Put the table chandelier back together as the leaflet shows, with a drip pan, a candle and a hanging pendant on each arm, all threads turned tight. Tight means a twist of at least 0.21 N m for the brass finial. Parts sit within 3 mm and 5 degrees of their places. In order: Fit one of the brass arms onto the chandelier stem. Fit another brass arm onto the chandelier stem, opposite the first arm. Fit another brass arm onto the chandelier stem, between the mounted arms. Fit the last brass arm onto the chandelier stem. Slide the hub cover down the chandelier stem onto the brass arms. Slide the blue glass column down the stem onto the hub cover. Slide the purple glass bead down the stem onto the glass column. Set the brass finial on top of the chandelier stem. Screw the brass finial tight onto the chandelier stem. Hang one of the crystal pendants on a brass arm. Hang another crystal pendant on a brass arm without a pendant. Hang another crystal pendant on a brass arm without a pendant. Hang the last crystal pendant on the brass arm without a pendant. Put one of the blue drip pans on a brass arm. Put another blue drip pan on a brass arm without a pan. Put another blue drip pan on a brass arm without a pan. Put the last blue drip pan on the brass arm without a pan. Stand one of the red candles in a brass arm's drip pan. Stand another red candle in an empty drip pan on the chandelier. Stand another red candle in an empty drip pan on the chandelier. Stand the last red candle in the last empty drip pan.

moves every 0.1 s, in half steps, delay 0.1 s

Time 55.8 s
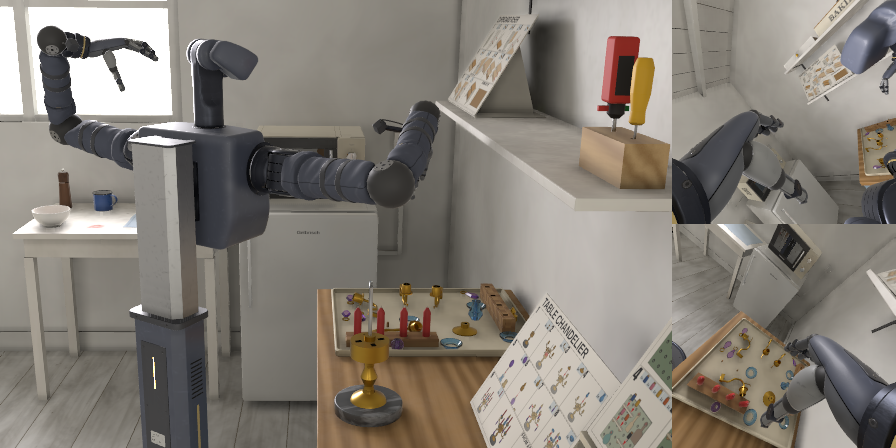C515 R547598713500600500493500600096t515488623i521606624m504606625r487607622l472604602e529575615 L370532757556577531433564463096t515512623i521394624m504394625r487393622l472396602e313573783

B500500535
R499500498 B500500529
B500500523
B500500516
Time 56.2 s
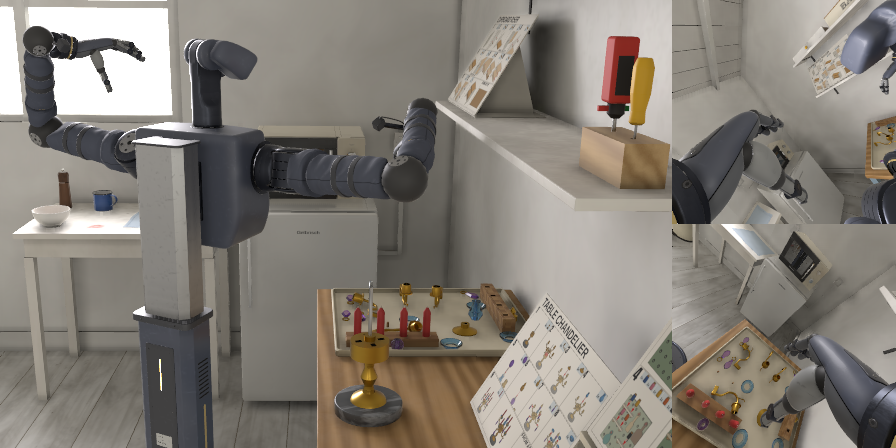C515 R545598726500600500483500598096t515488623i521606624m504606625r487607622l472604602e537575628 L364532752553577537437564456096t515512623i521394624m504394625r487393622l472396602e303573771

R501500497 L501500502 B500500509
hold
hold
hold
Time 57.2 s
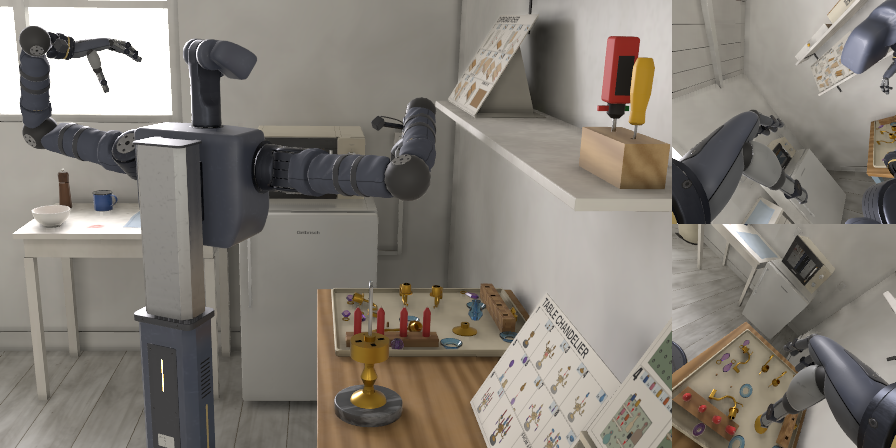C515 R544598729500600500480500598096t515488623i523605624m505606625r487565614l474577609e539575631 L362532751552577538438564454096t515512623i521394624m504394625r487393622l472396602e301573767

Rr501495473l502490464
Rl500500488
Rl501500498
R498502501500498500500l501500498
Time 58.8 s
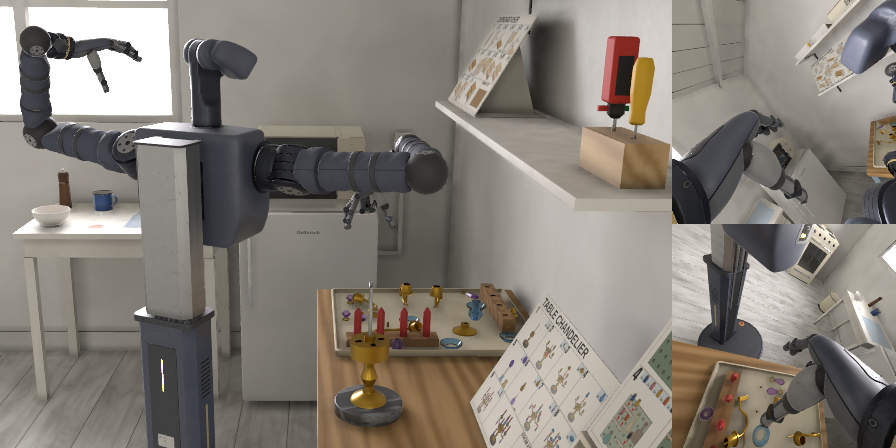C515 R523626723503599488403505523096t515488623i524605624m506606625r490540566l479539560e551575649 L363532751552577538438564454096t515512623i521394624m504394625r487393622l472396602e301573767

R483514489501476511500
R494506497500490504500
hold
R500500500
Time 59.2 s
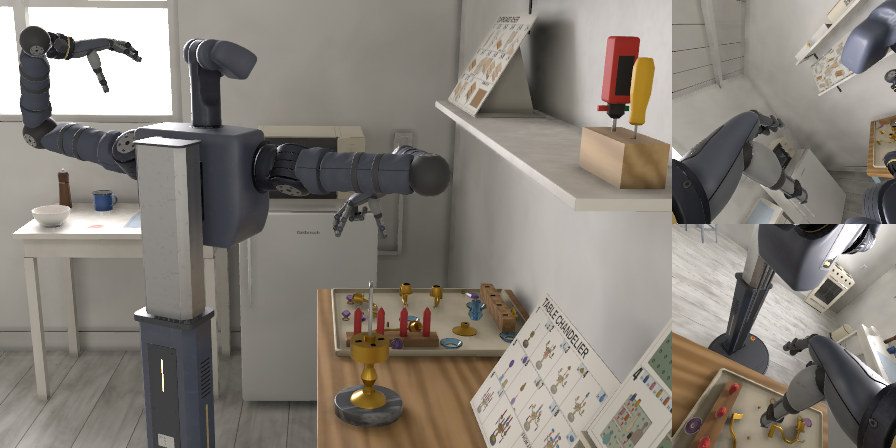C515 R519630721496599489400497503096t515488623i524605624m506606625r490540566l479539560e553577652 L362532750552577538438564454096t515512623i521394624m504394625r487393622l472396602e301573767

hold
hold
R503500501501500502500
R509504504502500503500
R518510508501498506500
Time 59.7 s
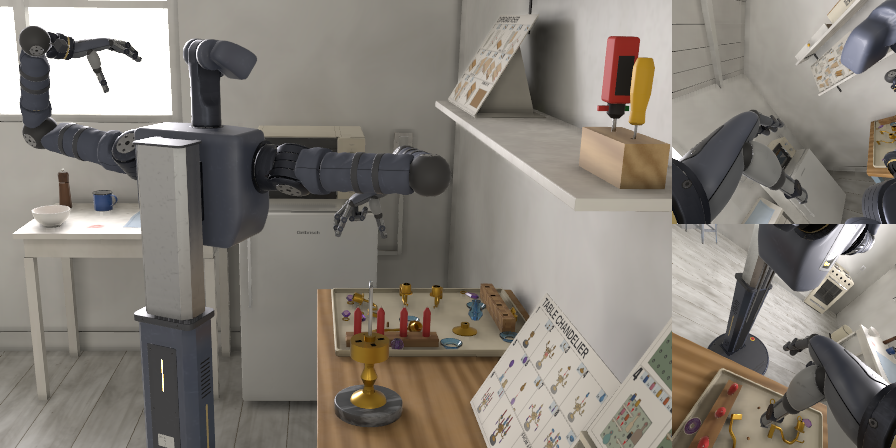C515 R519630721495599489400496503096t515488623i524605624m506606625r490540566l479539560e553577652 L362532750552577538438564454096t515512623i521394624m504394625r487393622l472396602e301573767

R530516513503496510500
R542524518505496513500
R552532519506496515500
R560542517509496516500
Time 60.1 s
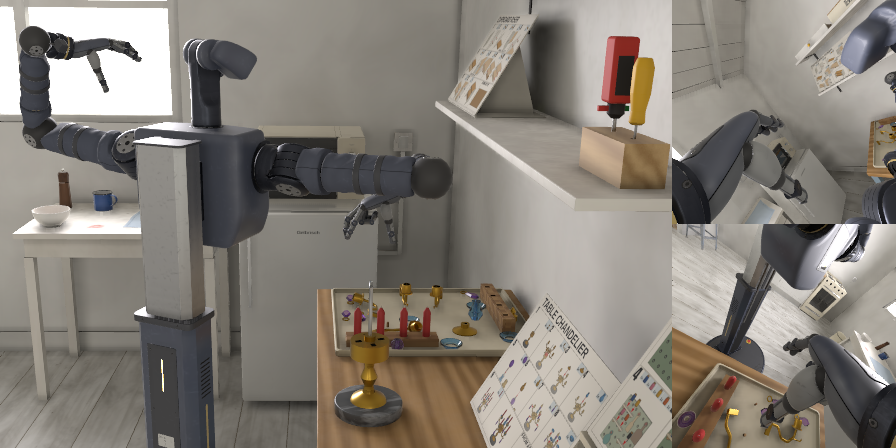C515 R527634724487599492401487500096t515488623i524605624m506606625r490540566l479539560e554579654 L362532750552577538438564454096t515512623i521394624m504394625r487393622l472396602e301573767

R564550512510496517500
R566556507512496518500
R564562501514498517500
R562566493514500517500
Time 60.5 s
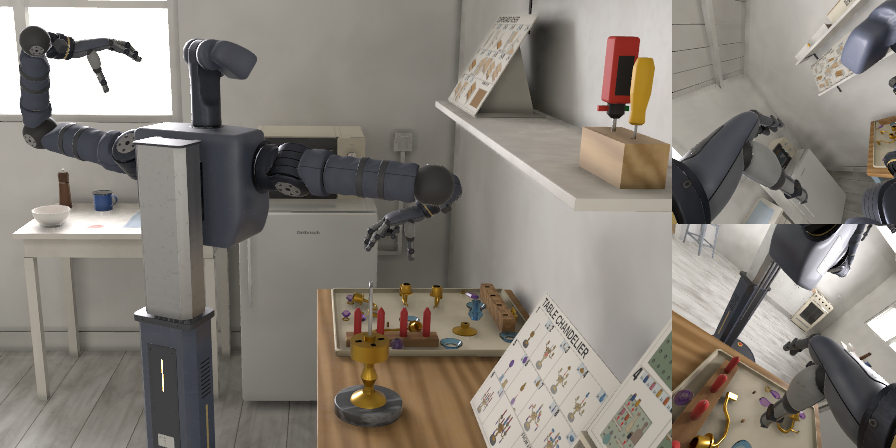C515 R540645727473596500404473496096t515488623i524605624m506606625r490540566l479539560e556584659 L362532751552577538438564454096t515512623i521394624m504394625r487393622l472396602e301573767

R558568486515502515500e503534517
R553566480515504510500e500536512 Le500500500
R544558476512504509500
R537550475511504508500
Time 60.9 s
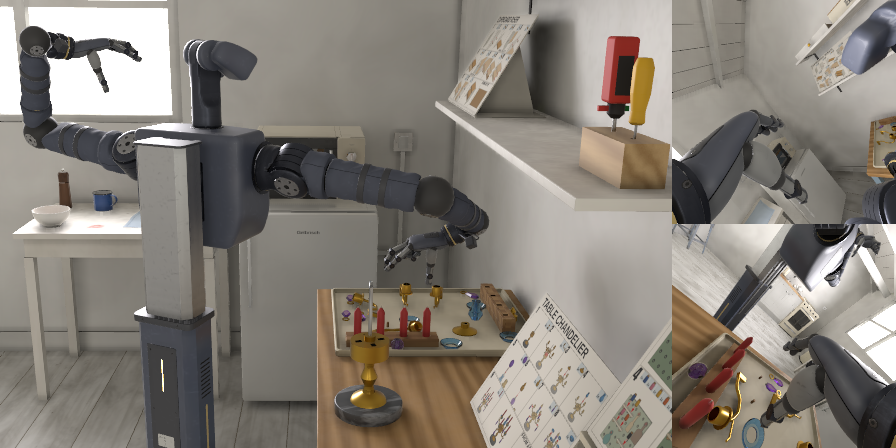C515 R552660724463592511407463495096t515488623i524605624m506606625r490540566l479539560e557592663 L363531751552577538438564454096t515512623i521394624m504394625r487393622l472396602e301573767

R530542479509502504500
R520532482508502502500
R511520487
hold
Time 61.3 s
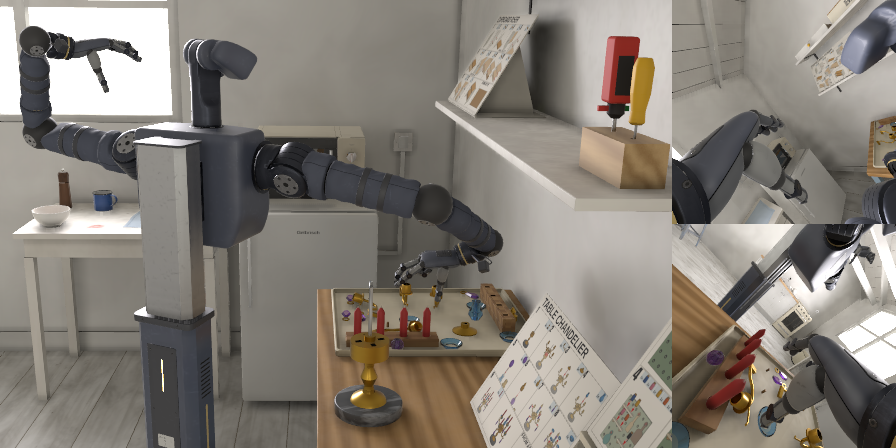C515 R558668720459589518409460494096t515488623i524605624m506606625r490540566l479539560e556597665 L363532751552577538438564454096t515512623i521394624m504394625r487393622l472396602e301573767

R502502499500500500500
R500500500
hold
Rt500501500i500499500m500499500
R500510500t500509501i500492501m500491500
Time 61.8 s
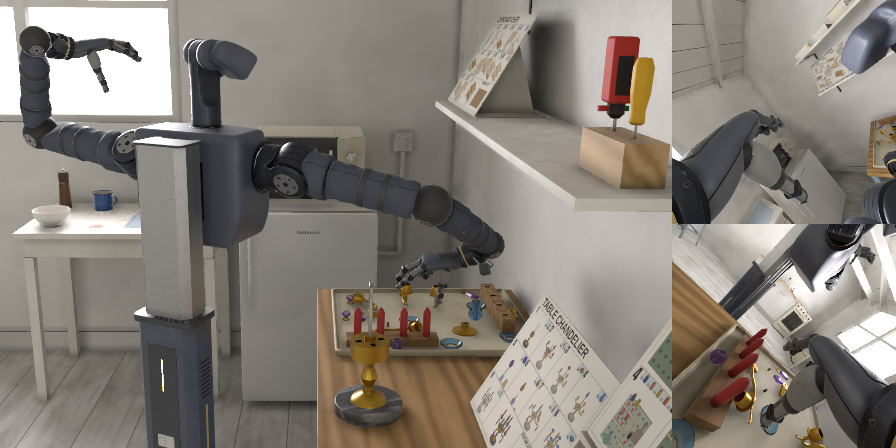C515 R558669719459589518409459494096t515488623i524605624m506606625r490540566l479539560e556597665 L362532751552577538438564454096t515512623i521394624m504394625r487393622l472396602e301573767

R500528500t500512501i500491501m500488500
R498548501t500514501i500486501m500488500
R500562500t500511500i500488500m500488500
R500560500t500511500i500489500m500488500
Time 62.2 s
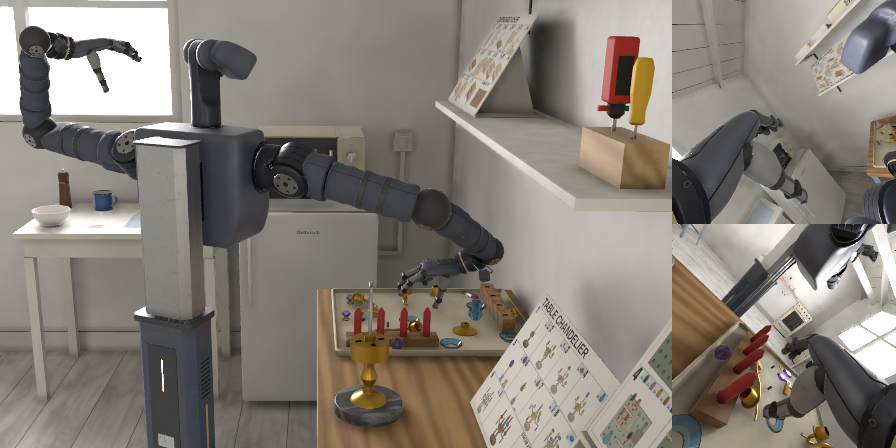C515 R558674719459589518409459494080t515499624i524595626m506595625r490540566l479539560e556601667 L362532750552577538438564454096t515512623i521394624m504394625r487393622l472396602e301573767

R500546500t500513500i500489500m500488500
R500526500t500513500i500488500m500488500
Rt500501500i500497500m500496500
Rt500509499i500496499m500495499r500500499l500500499
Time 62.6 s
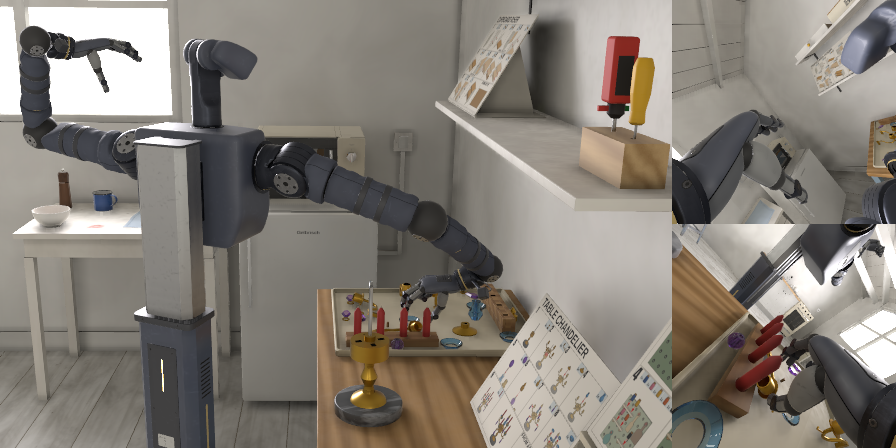C515 R558685719459589518409459494051t515514624i524580626m506580625r490540566l479539560e555608671 L363532751552577538438564454096t515512623i521394624m504394625r487393622l472396602e301573767

Rt500501500i500496500m500496500r500500499l501500500
Rt500503500m500495500r500500499
Rt500505500i500497500m500497500
Rt501519496i499491498m500492497r500500498l500500498
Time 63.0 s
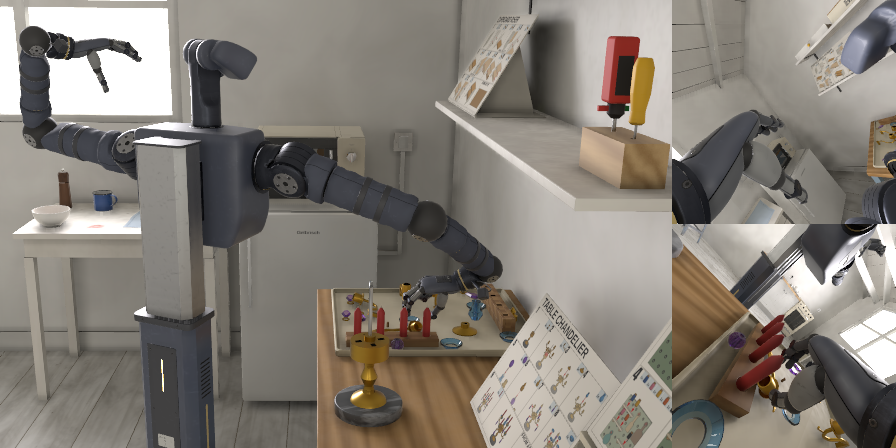C515 R558685719459589518409460494041t515518624i524574626m506574625r490540566l479539559e555608671 L362532750552577538438564454096t515512623i521394624m504394625r487393622l472396602e301573767

Rt500504499i500497499m500498499r500500501l500499500
Rt500496501i500501501m500501501r500500501l500500501
R500508500499500498500l500500501
R498520501498500497500i500503501
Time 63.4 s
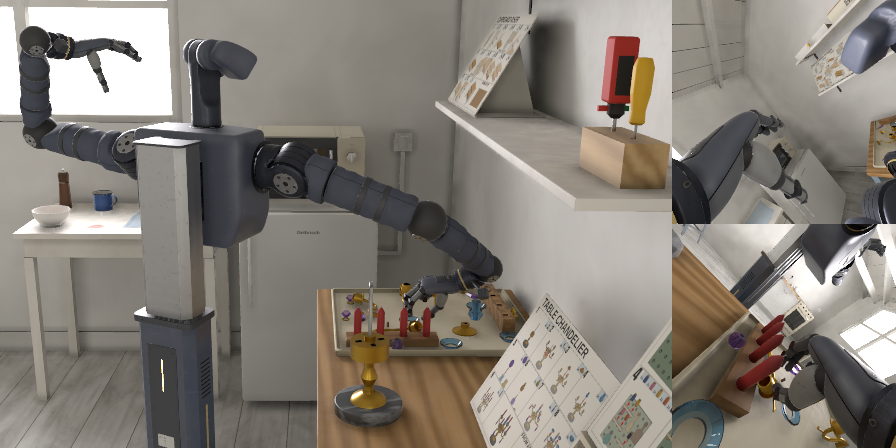C515 R558685719459589518409460494030t515526623i524570625m506571624r490540566l479539559e555608671 L362532750552577538438564454096t515512623i521394624m504394625r487393622l472396602e301573767

R497526499
R497528499
R500526500
R500520500
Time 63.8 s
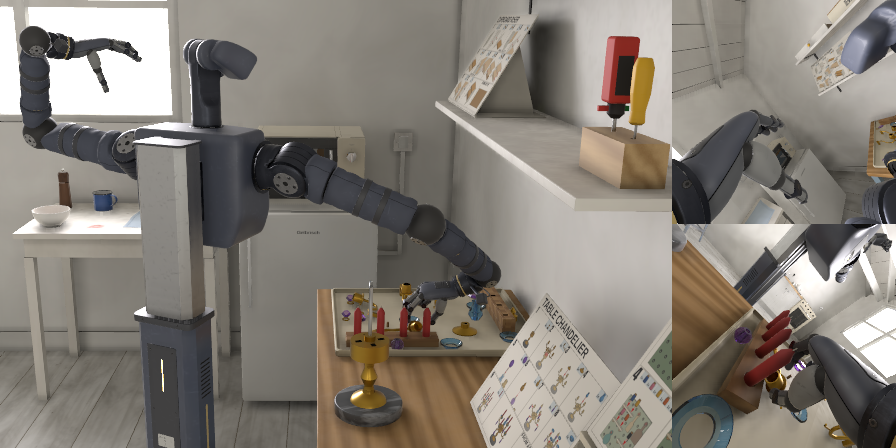C515 R558690719460590518408461494038t515520625i524573626m506573625r490540566l479539560e554611673 L362532750552577538438564454096t515512623i521394624m504394625r487393622l472396602e301573767

R500510500
hold
hold
Rt500507500i500494500m500495500
Rm500489500
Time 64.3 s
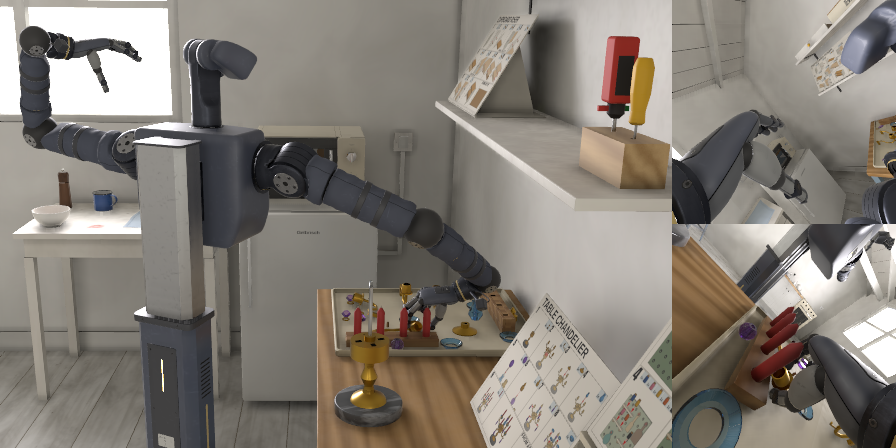C515 R558693719460590518408461494038t515520625i524573626m506573625r490540566l479539560e554613674 L362532750552577538438564454096t515512623i521394624m504394625r487393622l472396602e301573767

Rt500507500i500494500m500492500
Rt500501500i500494500m500502500
Rt501509498i500496499m500497498
Rt501519494i499492497m500491496r500500497l500500498
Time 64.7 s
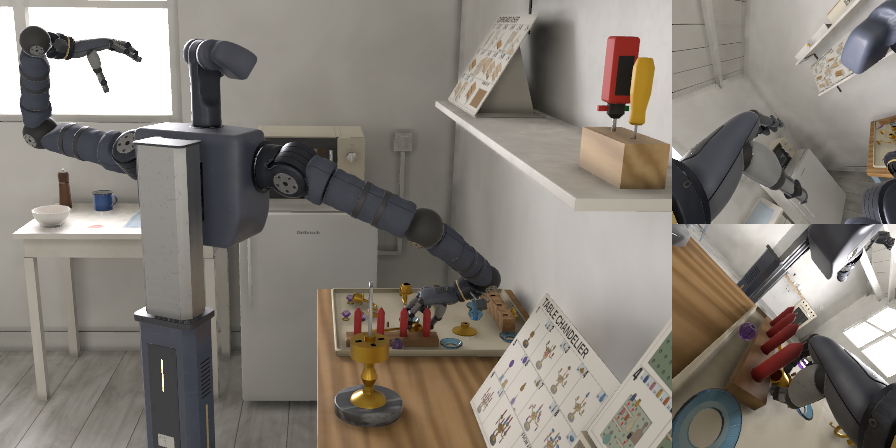C515 R558693719460590518408461494026t515525625i524566626m506567626r490540566l479539560e554613674 L362532750552577538438564454096t515512623i521394624m504394625r487393622l472396602e301573767

Rt501518495i499492497l501500497
Rt501518495i499491498m500489497r500500497
Rt502521494i499490497m499487496r500500497l501501497
Rt502524492i498488497m499486495r500500497
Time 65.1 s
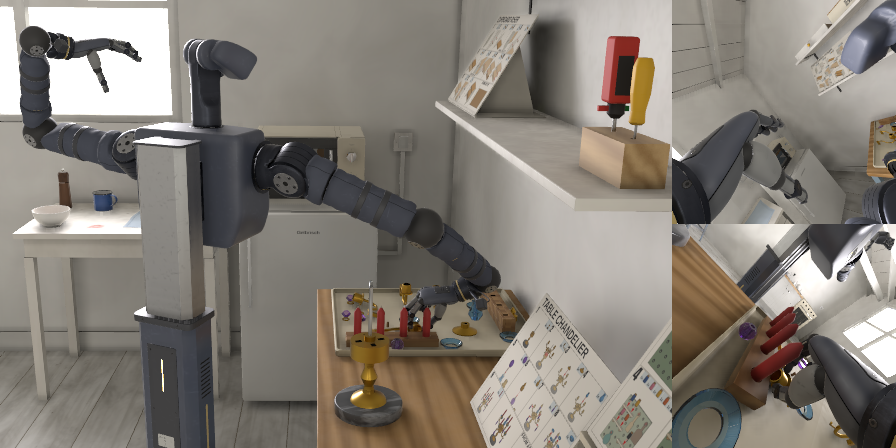C515 R558693719460590518408461494022t515528624i524564625m506566626r490540563l479539556e554613674 L362532751552577538438564454096t515512623i521394624m504394625r487393622l472396602e301573767

Ri498489497r500500497l500500498
R500500500497502499500t503525491i498489496r500500497l500500498
R497496504490502494500t503526491i498488496m500485494l500500498
R496490509481502490500r500501497l500501498
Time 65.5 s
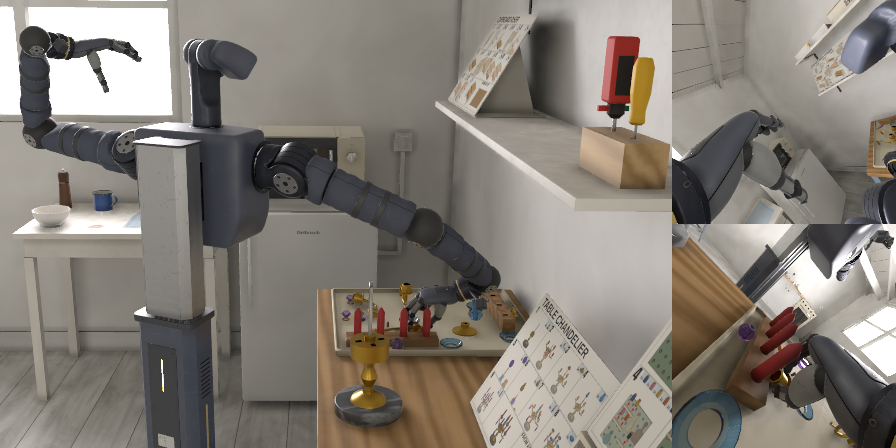C515 R558692719462591515408462496021t515529624i523564625m506566626r490540559l479540554e554612674 L362532750552577538438564454096t515512623i521394624m504394625r487393622l472396602e301573767

R495484512475502489500t503525491i499489496m499486494l500501498
R493484513470502487500t503524491
R493484513469502485500t502523492i499490497m499487495r500501499l500501499
R494484515470502487500l500501499
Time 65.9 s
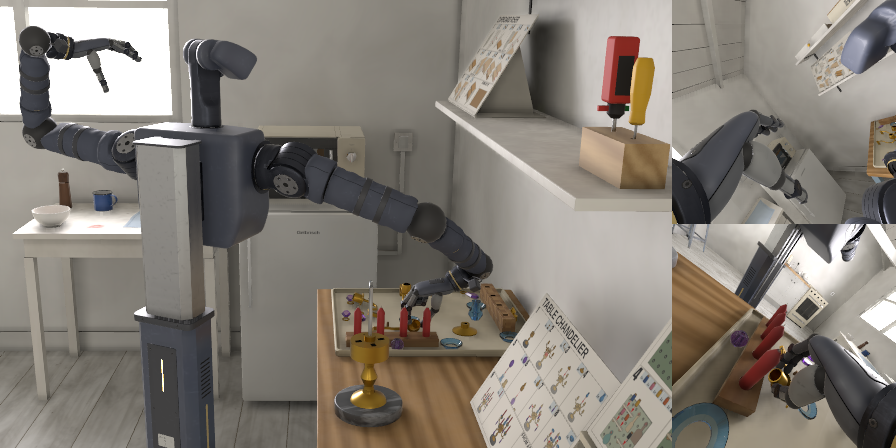C515 R557689721471595496404471504021t515528624i523564625m506566625r490541557l478541552e555609674 L362532750552577538438564454096t515512623i521394624m504394625r487393622l472396602e301573767

R493486516470502487500t502524492r499501499
R491488517470502487500t501512496m500495498r499501499
R492488518470502487500t499485506i501506502m500507504r500499507l501498506
R492488518473502488500e504498528
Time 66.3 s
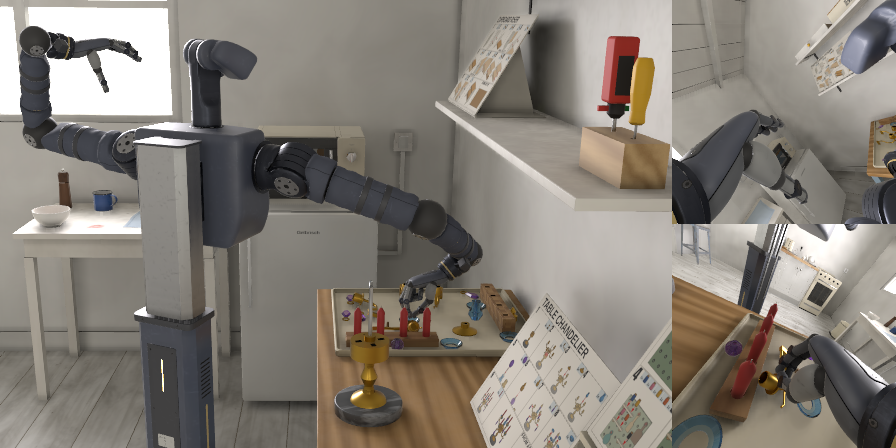C515 R556686724479595476402481510000t516547619i522556623m506555621r490542556l478542551e556609677 L362532750552577538438564454096t515512623i521394624m504394625r487393622l472396602e301573767

R494492510482502492500i501505502
hold
R500500500500500500500r500500502l500500502
R500500500500500500500
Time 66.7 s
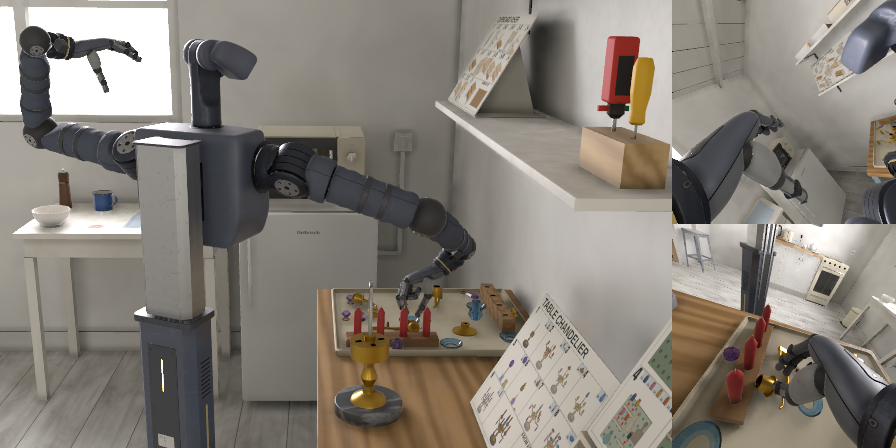C515 R555685725483593466402487513015t515532625i524562625m506561625r490541563l479540557e556609681 L362532751552577538438564454096t515512623i521394624m504394625r487393622l472396602e301573767

Rt499497500i500504501m500499499
Rt499485502i499517503m499489489r500500501l500499501
Rt499470502i498532502m499482471
Rt500465499i495535498m500485461r500500501
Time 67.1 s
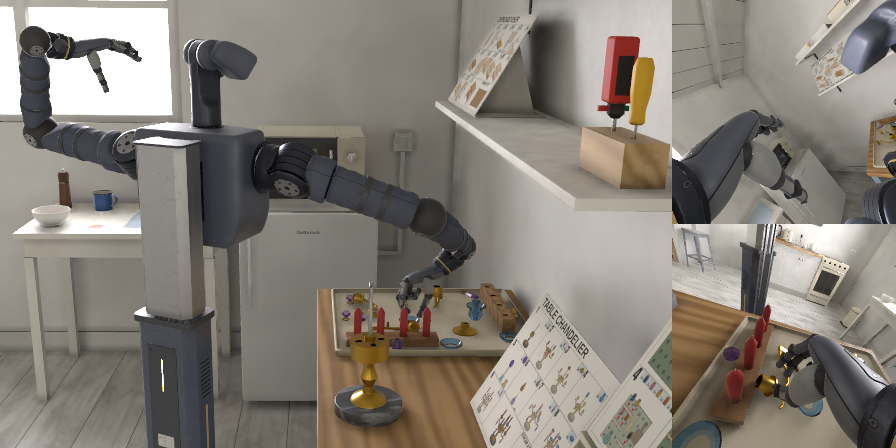C515 R555685725483593466402487513025t514524626i523573628m505554619r490540565l479539559e556609681 L362532751552577538438564454096t515512623i521394624m504394625r487393622l472396602e301573767

Rt501470496i495527495m501494466
Ri494513496m501498480
hold
Rm500500495
